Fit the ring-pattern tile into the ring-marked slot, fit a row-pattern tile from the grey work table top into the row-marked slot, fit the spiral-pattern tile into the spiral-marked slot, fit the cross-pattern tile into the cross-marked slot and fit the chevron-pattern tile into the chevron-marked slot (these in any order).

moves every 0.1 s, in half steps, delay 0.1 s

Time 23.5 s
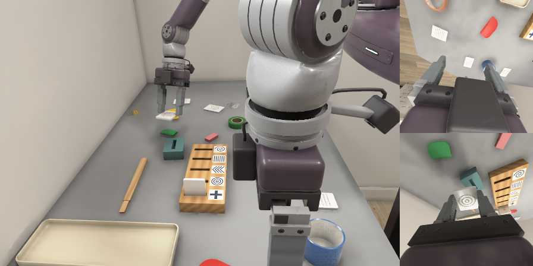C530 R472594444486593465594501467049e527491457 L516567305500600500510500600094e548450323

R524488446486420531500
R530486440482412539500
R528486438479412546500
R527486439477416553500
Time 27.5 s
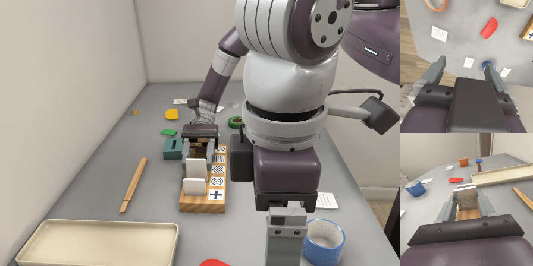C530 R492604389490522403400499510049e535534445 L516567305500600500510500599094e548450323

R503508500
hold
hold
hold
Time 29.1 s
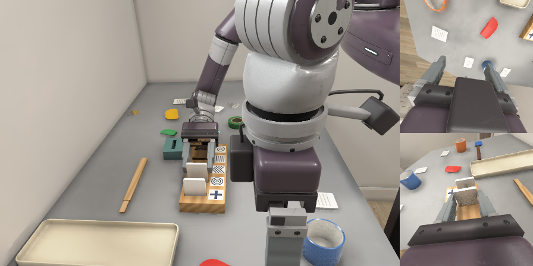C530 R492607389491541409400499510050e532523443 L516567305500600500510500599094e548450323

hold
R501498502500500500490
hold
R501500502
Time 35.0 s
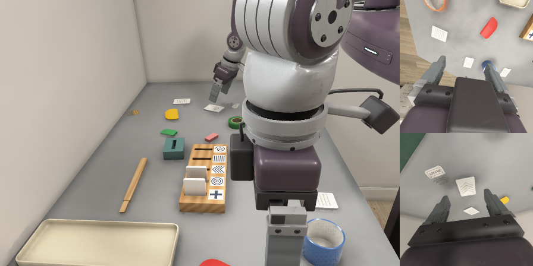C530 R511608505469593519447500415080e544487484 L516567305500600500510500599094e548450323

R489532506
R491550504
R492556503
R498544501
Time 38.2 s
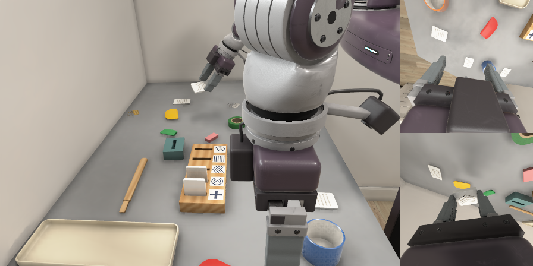C530 R498589487443581512537538415049e543474474 L516567305500600500510500599094e548450323

R472486421546408521500
R474486417547406522500
R477484414547408525500
R481484412546410528500
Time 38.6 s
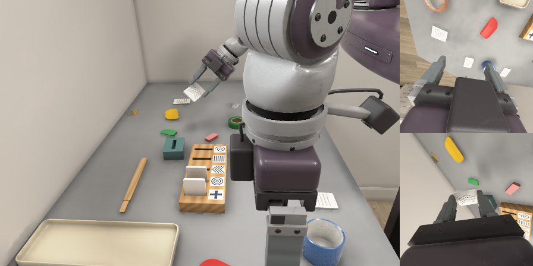C530 R491587470430571495570566471049e542477470 L516567305500600500510500599094e548450323

R484486409547410532500
R485486408547410535500
R491486409543410537500
R494488409543410540500
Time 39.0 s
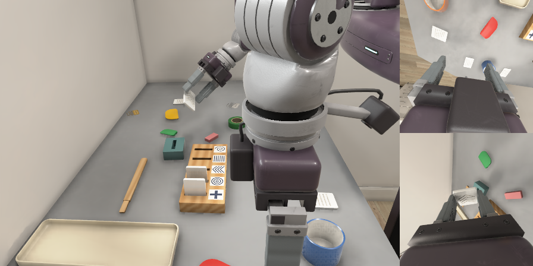C530 R487584452427562471550578538049e540480466 L516567305500600500510500599094e548450323

R498490408540412543500
R502492410538412544500
R506492412536412548500
R511496412533412550500
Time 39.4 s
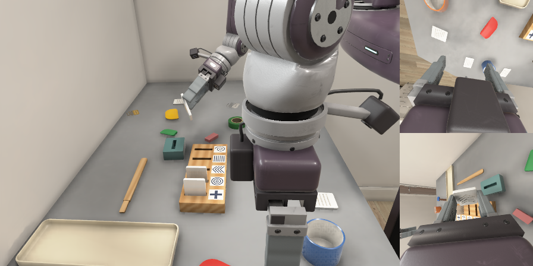C530 R486582432438554444490565575049e538484461 L516567305500600500510500599094e548450323

R513502415529412551500
R515514418524412552500
R519538423520414553500
R521560431515420549500e471582469 Le499502498
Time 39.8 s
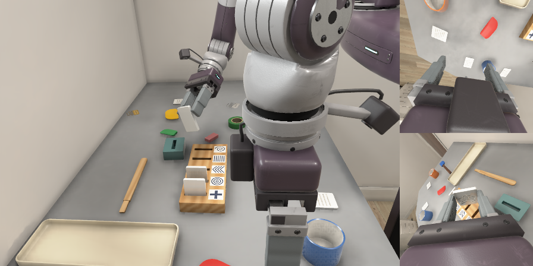C530 R488583414462551422426533558049e535490456 L516567305500600500510500599094e548450323

R518566448510436540500
R515560464506452528500
R510540480503470518500
R507520492503486510500
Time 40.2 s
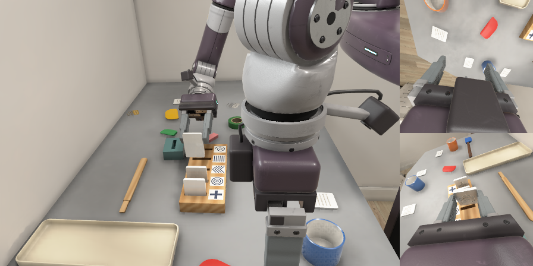C530 R491596402488550414401505516049e530506450 L516567305500600500510500599094e548450323

R503506498
hold
hold
hold
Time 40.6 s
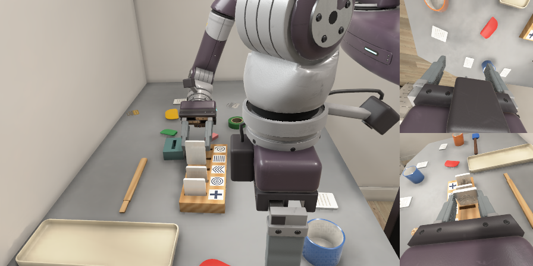C530 R491599401491551414401500510049e530509449 L516567305500600500510500600094e548450323

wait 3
R504500502
R507504502
R507508502
R507508502
R507508502
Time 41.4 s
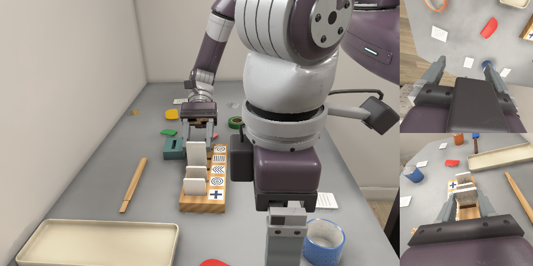C530 R492600401491551414401500510049e531510449 L516567305500600500510500599094e548450323

R507508502
R507508502
R507510502
R504510502
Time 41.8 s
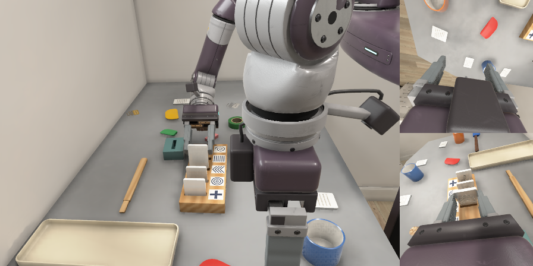C530 R493602401492551414401500510049e531512450 L516567305500600500510500599094e548450323

R501510502
R503510500
R503510500
R501508502
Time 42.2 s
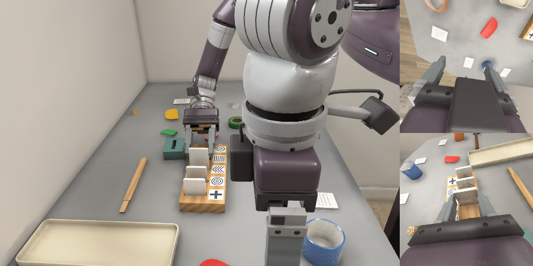C530 R493605402492551414401500510049e531515450 L516567305500600500510500599094e548450323

R503510500
R503510500
R501510502
R502508503
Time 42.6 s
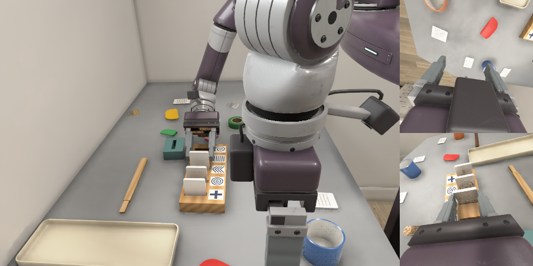C530 R493607401492551414401500510049e531517449 L516567305500600500510500599094e548450323

R501508502
R501510502
R503510500
R501498502
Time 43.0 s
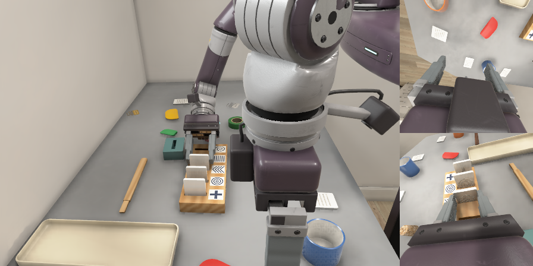C530 R493610401492550414400501510049e532520450 L516567305500600500510500599094e548450323

hold
hold
R503498500
hold
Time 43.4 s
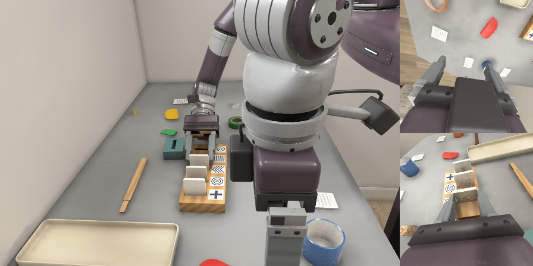C530 R493610402492551414401501510049e532520450 L516567305500600500510500599094e548450323

hold
R503498500500500500513
hold
R501498502497498500500
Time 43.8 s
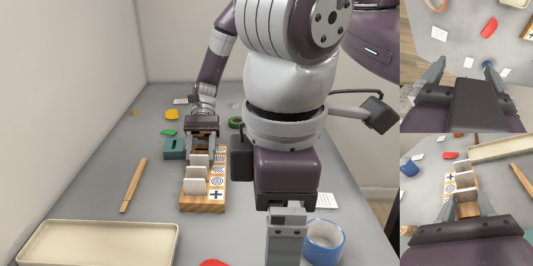C530 R493610401491551414401500510061e532520449 L516567305500600500510500599094e548450323

R502494503
R502488506500500500518
R503470510
R503446518
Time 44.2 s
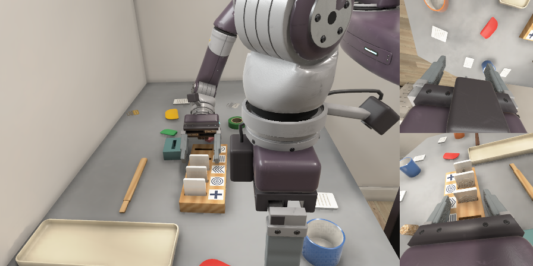C530 R493609402492550414400501510080e532519450 L516567305500600500510500599094e548450323

R518428511504504485500
R544420495510508460500
R571432474518512434500
R590452459527518417500
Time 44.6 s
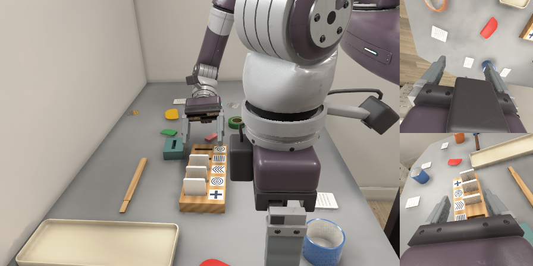C530 R497596403495554416402513514080e531503450 L516567305500600500510500600094e548450323

R599472452538524411500
R601484454546528415500
R600494457552530423500
R599500462556530432500
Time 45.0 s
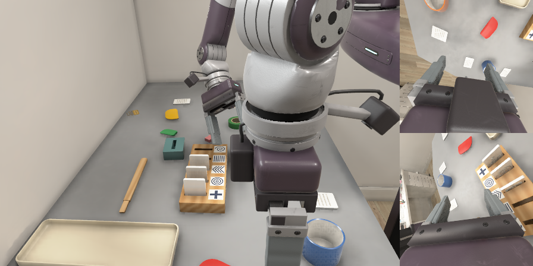C530 R516589394519569430429559539080e532485438 L516567305500600500510500599094e548450323

R596504465560532444500
R592508465563534454500
R587510466563536464500
R583514467563536474500
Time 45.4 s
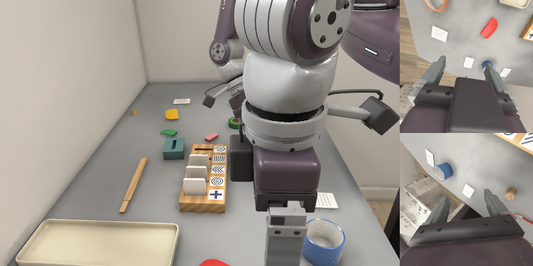C530 R536590386537582456470555578080e537477420 L516567305500600500510500599094e548450323

R576532468561536484500
R569554468555536493500
R554564472546532501500
R539560478532524503500
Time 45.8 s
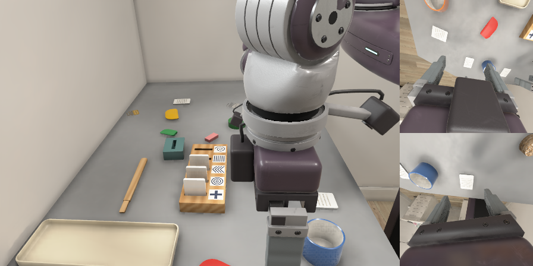C530 R551597379540590484499518598080e545479401 L516567305500600500510500599094e548450323

R526544488518516504500
R514524495510508503500
R507510500504504502500
R503502500
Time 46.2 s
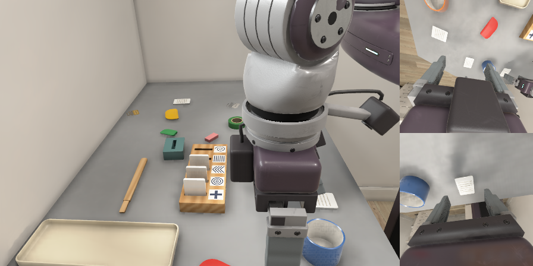C530 R557607375537593495511501599080e549487391 L516567305500600500510500599094e548450323

hold
hold
hold
R507514500500500500482
R512534499
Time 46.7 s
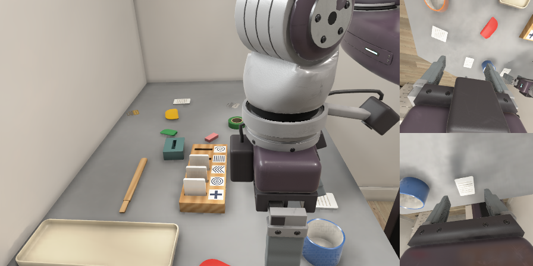C530 R557607375537593495512500599080e550487391 L516567305500600500510500600094e548450323

R513552500
R507558500
R504544499
R503524500
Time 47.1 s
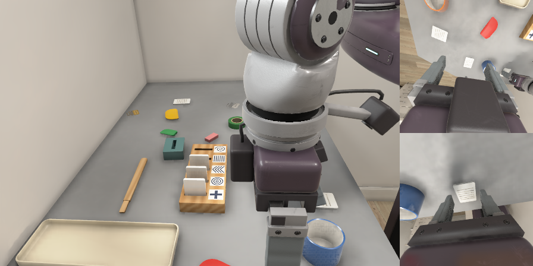C530 R559617375537593496512500599062e550497389 L516567305500600500510500599094e548450323

R501508502
R501500502500500503460
R501498502498500501460
R501498502500500500460
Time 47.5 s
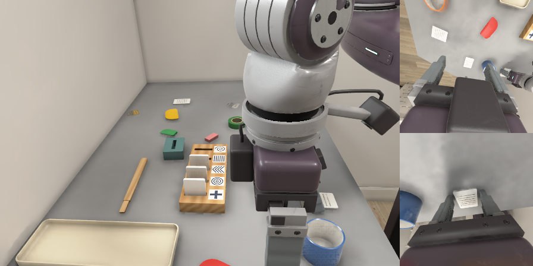C530 R559620374536593496512500599053e550500389 L516567305500600500510500599094e548450323

R501498502500500500490
R503498500500500500490
R504490502500500500490
R501478502
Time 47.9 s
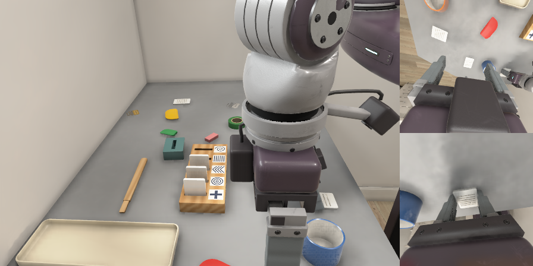C530 R559620374536593495512500599049e550500389 L516567305500600500510500599094e548450323

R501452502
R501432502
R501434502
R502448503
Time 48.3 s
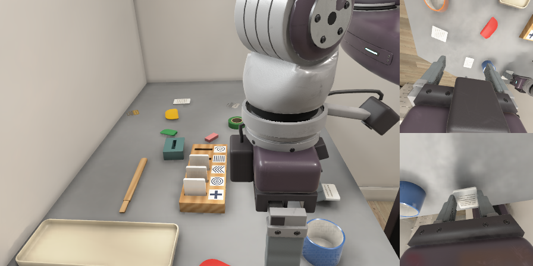C530 R559612374536593495512501599049e550491390 L516567305500600500510500599094e548450323

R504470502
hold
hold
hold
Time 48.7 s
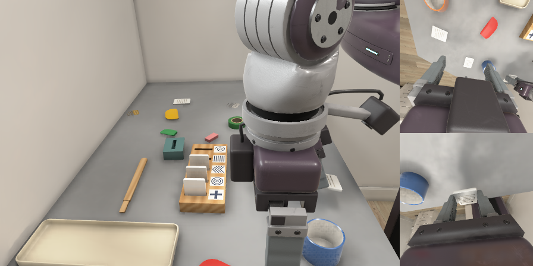C530 R559605375536593496512500599049e551484390 L516567305500600500510500599094e548450323

R496490505497498500500
R490476510492494499500
R476450521479486499500
R460432533466478495500
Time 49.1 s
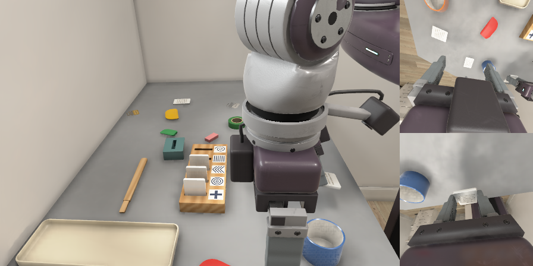C530 R558603375537593494510503599049e550483392 L516567305500600500510500599094e548450323

R441436542453470501500
R428452547443464508500
R418466547436462518500
R414474548435464527500
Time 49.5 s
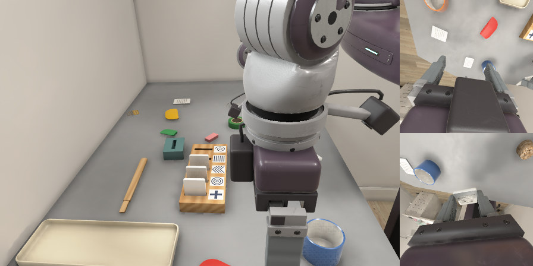C530 R546591383539588472489534593049e542474410 L516567305500600500510500599094e548450323

R409478549435464540500
R406476551437464553500
R403476554442466562500
R401480555446466571500
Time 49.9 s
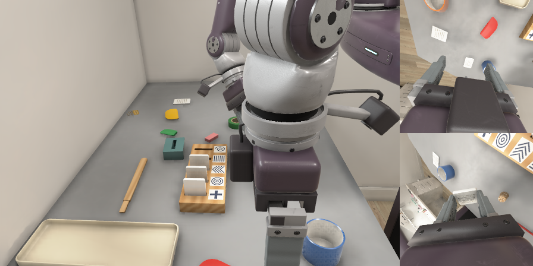C530 R527586393529576442454564561049e535477432 L516567305500600500510500599094e548450323

R400488556451466580500
R401500558457470585500
R413532554466474581500
R429560546474480572500
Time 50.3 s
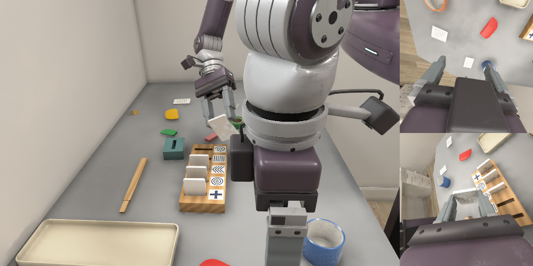C530 R506583405507561421412541524049e533486449 L516567305500600500510500599094e548450323

R450568533484488555500
R469558521491494537500
R484538509496496521500
R495520504500498510500
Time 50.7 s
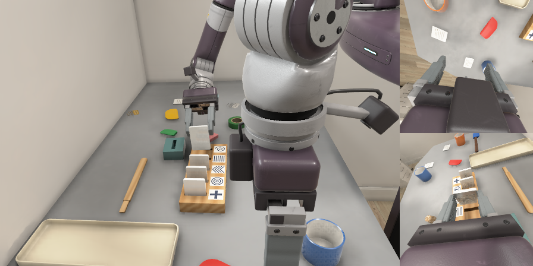C530 R494596413494549413401505510049e532507457 L516567305500600500510500599094e548450323

R500508500501500504500
R503502500
hold
hold
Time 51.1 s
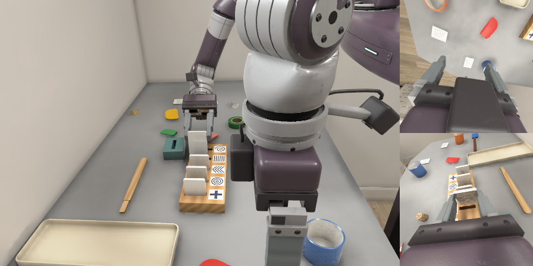C530 R493599413492549413400500509049e532511458 L516567305500600500510500599094e548450323

hold
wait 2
R503500500
R506506501504500499500
R508508501507500500500
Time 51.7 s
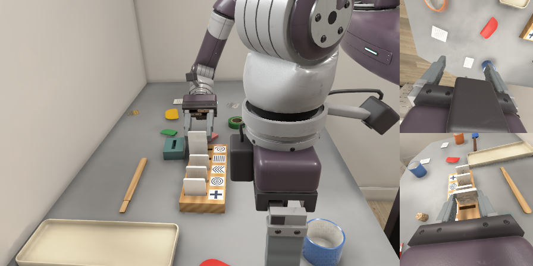C530 R493599413492549413400500509049e532511458 L516567305500600500510500599094e548450323

R508510501507500500500
R508510501506500501500
R510510503506500501500
R507508502506500501500
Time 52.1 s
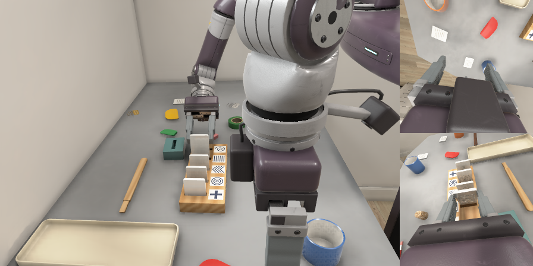C530 R494601413492553416400500509049e532511457 L516567305500600500510500599094e548450323

R504510502
R503510500
R503510500
R501510502
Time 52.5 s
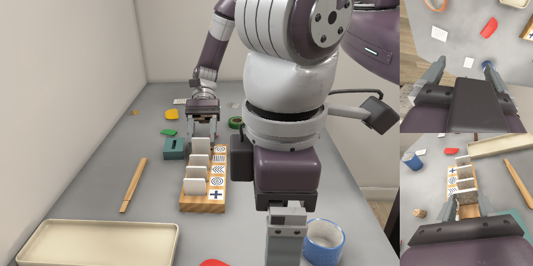C530 R495604413492555417400500509049e532511457 L516567305500600500510500599094e548450323

R501510502
R503510500
R503508500
R501508502
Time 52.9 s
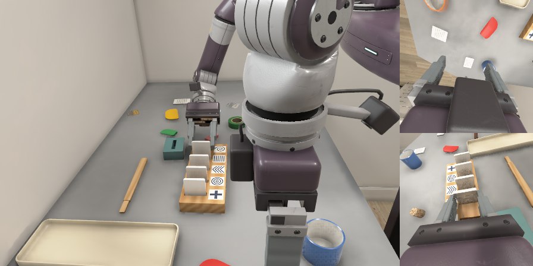C530 R495606413492555417400500509049e533514457 L516567305500600500510500599094e548450323

R501510502
R503510500
R500510500
R503510500
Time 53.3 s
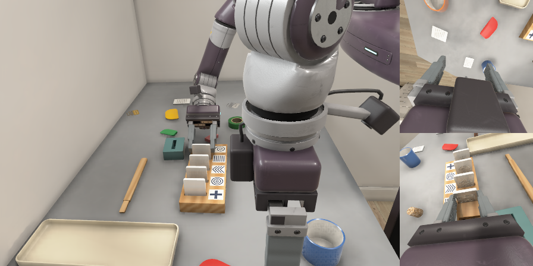C530 R495609413492555417400500509049e533517457 L516567305500600500510500599094e548450323

R503510500
R503498500
hold
hold
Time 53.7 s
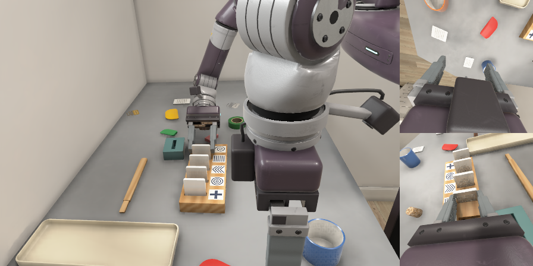C530 R495609413492554416400500510049e533518457 L516567305500600500510500600094e548450323

hold
hold
hold
hold
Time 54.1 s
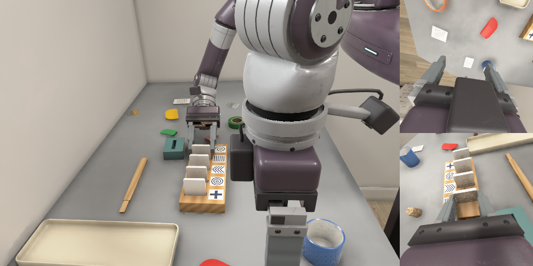C530 R495609413492555417400500509049e533517456 L516567305500600500510500599094e548450323

hold
hold
hold
R501498502500500500513
hold
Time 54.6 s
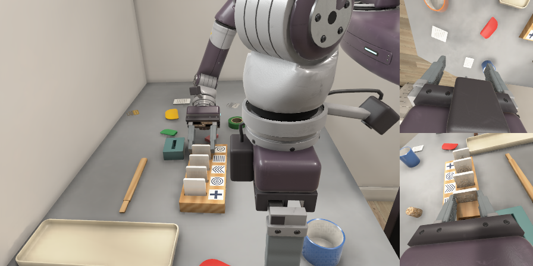C530 R495609413492555417400500509052e533517456 L516567305500600500510500599094e548450323

hold
R502494503
R504486505500500500518
R503466510
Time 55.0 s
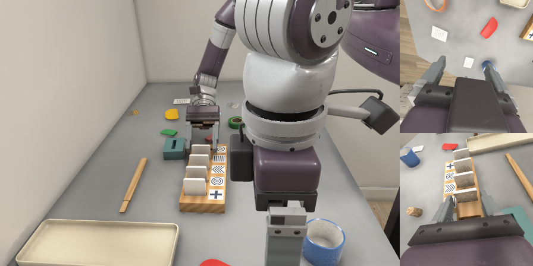C530 R495608414492555417400500509077e533517457 L516567305500600500510500599094e548450323

R505444519
R518430534502514489500
R541426547504532472500
R566440560508552454500
